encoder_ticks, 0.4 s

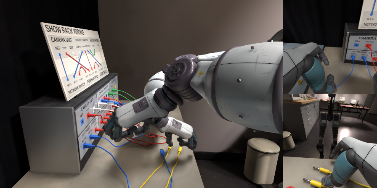R joints 109 15 -100 82 118 -104 -88, 589 8 845, -10 -42 -90, -97 25 0, 47, tips 22 12 153, 22 104 155, 9 55 92. L joints 121 64 -97 115 52 -55 99, 779 241 1000, 20 -43 -88, -91 -42 0, 21, tips 24 -29 133, 25 -87 135, 9 -54 92. Torso joints 421. Base. Camera 691 763 1275, 9 -96 -26, -100 -9 -1
3293,2213,914,2978,3387,869,1048,47,22,12,153,22,104,155,9,55,92,3424,2773,939,3357,2634,1423,3178,21,24,-29,133,25,-87,135,9,-54,92,421,0,0,2048

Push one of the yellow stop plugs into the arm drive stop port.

3278,2215,900,2977,3375,885,1041,47,22,12,153,22,104,155,9,55,92,3424,2773,939,3357,2634,1422,3178,22,25,-30,133,25,-88,135,9,-54,92,421,0,0,2048
